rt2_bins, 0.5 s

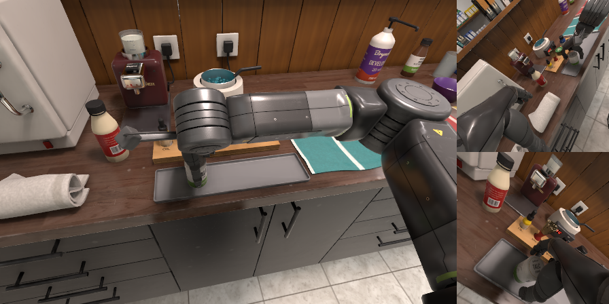R 455 -15 965, 0 0 -100, 100 1 0, 68, tips 15 5 125, 24 88 125, 6 88 125, -10 40 66, -22 39 60. L 353 337 1153, 0 0 -100, -88 47 0, 96, tips 15 12 123, 21 -106 124, 4 -106 125, -13 -107 122, -28 -104 102. Base. Head -11 39. Camera 121 -15 1330, 70 -16 -70, -20 -98 2

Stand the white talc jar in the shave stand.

0 128 128 128 128 128 128 118 128 134 128 128 120 128 128 120 128 128 128 128 128 128 128 128 128 128 128 128 128 0 128 128 128 128 128 128 128 128 128 128 128 128 128 128 128 128 128 128 128 128
